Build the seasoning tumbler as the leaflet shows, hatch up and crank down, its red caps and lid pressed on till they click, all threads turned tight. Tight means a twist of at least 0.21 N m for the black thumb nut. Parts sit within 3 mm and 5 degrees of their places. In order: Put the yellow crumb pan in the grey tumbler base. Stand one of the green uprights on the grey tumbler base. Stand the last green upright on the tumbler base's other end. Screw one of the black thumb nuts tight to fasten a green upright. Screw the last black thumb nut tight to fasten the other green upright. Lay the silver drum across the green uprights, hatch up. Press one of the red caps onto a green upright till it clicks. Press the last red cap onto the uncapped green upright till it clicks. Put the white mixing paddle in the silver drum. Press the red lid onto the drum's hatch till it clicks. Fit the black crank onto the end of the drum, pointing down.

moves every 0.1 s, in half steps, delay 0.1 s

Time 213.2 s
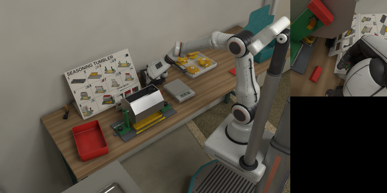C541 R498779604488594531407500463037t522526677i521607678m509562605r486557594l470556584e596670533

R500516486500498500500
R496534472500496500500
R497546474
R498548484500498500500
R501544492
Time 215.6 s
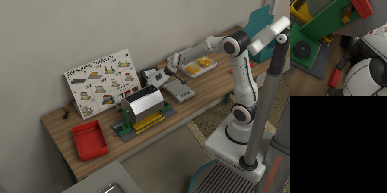C541 R497796599487595530408500460030t521531676i522604678m509562605r486557594l470556585e591672537

Rt500504500i500496500
Rt500503500i499496500
Rt500503500i499496500
Rt500499500i499500500
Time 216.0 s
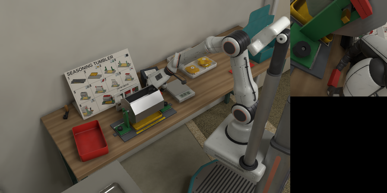C541 R497796599487595530408500460026t521534677i521600678m509562605r486557594l470556585e591672537

Rt501511498i502489498m500500498r500500498l500500498
Rt502523494i503478494m500499495r500500496l501500496
Rt502530491i504470491r500500496
Rm500500495r500500496l501501496
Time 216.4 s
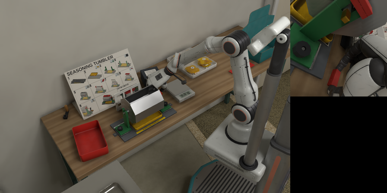C541 R497796599487595530408500460022t521536676i522598678m509561602r486557591l470556582e591672537

Rt502529492m500500495r500500496l501501496
Rr500500496
Rm500500496r500501496l500501497
Ri505471491m500500496r500501496l500501497
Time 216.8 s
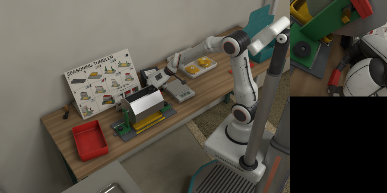C541 R497796599487595530408500460022t521536676i521598677m509561596r486557586l470557578e591672537

R502494500
R502482502m500501496r499501496l500501497
R504466503500502500500
R507450507498506498500
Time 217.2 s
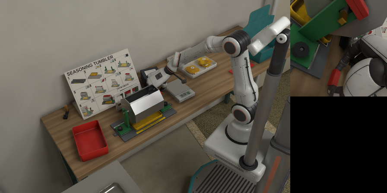C541 R497792599488595530408500461022t521536676i523598678m509562591r486558581l469558573e592671536

R507438511494508497500m500502498r500502499l500501499
R504422514489512495500
R499412510483516490500
R486404502476520485500t504529491r499502499
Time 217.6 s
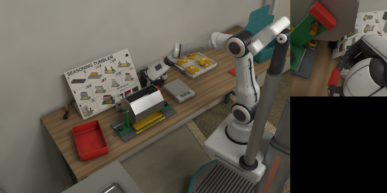C541 R498777601494597523405501469023t521536676i523598678m509564589r486560580l469559573e596669532

R471400492471522481500
R451404476469524476500
R437414462468528472500
R422428443474532471500
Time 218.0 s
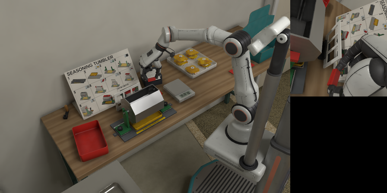C541 R489756596513599500402513486023t522537676i523598678m509564589r485561579l469560572e589672536

R417442432480534472500
R416454424491536475500
R422464423503536479500
R427470420512536486500
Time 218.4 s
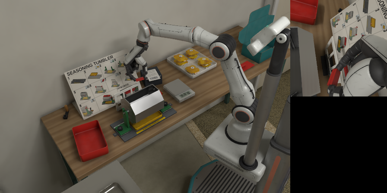C541 R474746582529595488405530508023t522537676i523598678m509564589r485561579l469560572e577676538

R434474422521536491500
R442480425526536497500
R444482424530538500500
R448486420533538504500
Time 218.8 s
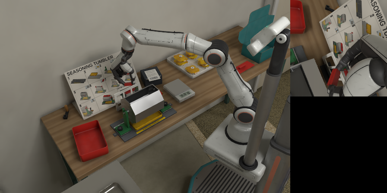C541 R459742565532595494414532540023t522537676i523598678m509564589r485561579l469560572e569679531

R450494412535538506500
R459506402535538508500
R474520403533536508500
R500538417527532509500
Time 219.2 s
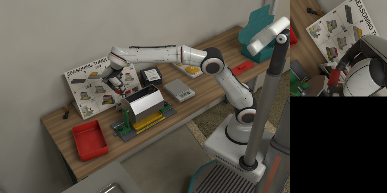C541 R448742543527595512432510572023t522537676i523598678m509564589r485561579l469560572e560683516

R523552441519524506500
R534550467508516503500
R532540484504510499500
R524532495500506498500
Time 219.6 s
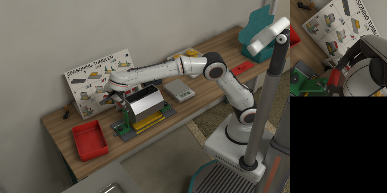C541 R452751535525595518442500581023t522537676i523598678m509564589r485561579l469560572e562682511

R512524498500504498500
R506512499
hold
hold
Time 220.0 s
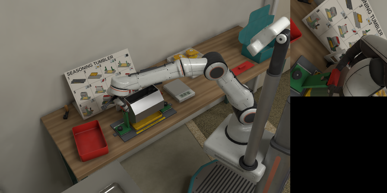C541 R454756534527595518444501583023t522537676i523598678m509564589r485561579l469560572e562681510

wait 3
R504498501
hold
hold
R502496502
R502498502t505543485i505457484
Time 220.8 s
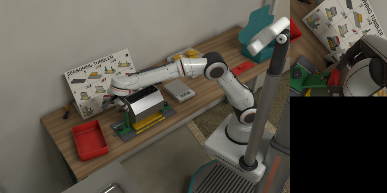C541 R454756534527595517444501583023t522537676i523598678m509564589r485561579l469560572e562681510

R504502499t505546483i506454482
R504506499502502500500t506548481i509453481
R502506500502502498500t505548481
R502506500502502498500
